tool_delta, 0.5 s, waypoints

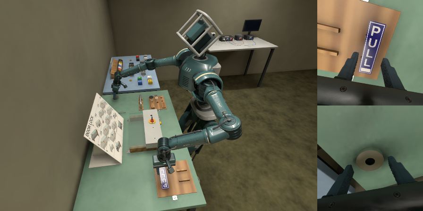R -415 853 1335, -26 96 1, -8 -1 -100, 72. L 15 819 519, 0 100 0, -99 0 -14, 47. Base. Camera 887, -1 59 81, 100 1 0

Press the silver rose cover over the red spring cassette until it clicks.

R504500516 L500500500
